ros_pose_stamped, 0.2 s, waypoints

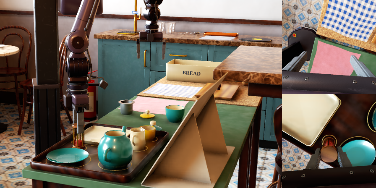R -40 -588 81, 0 1 -100, 12 -99 -1, 41. L 401 105 203, 0 0 -100, 93 -37 0, 110. Base. Camera -216 -2091 557, 24 94 -23, 97 -25 1
right_pose: {position: {x: -0.0396, y: -0.5878, z: 0.0813}, orientation: {x: -0.998, y: -0.060, z: 0.000, w: 0.004}}
right_gripper: {position: 0.0406}
left_pose: {position: {x: 0.4014, y: 0.1049, z: 0.2030}, orientation: {x: -0.826, y: -0.563, z: 0.002, w: 0.001}}
left_gripper: {position: 0.1100}
base: {forward: 0.0000, left: 0.0000, turn_left: 0.000}

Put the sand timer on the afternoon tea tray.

right_pose: {position: {x: -0.0394, y: -0.5880, z: 0.0762}, orientation: {x: -0.998, y: -0.060, z: 0.002, w: 0.001}}
right_gripper: {position: 0.0536}
left_pose: {position: {x: 0.4012, y: 0.1047, z: 0.2030}, orientation: {x: -0.826, y: -0.563, z: 0.002, w: 0.000}}
base: {forward: -0.0001, left: 0.0001, turn_left: 0.000}
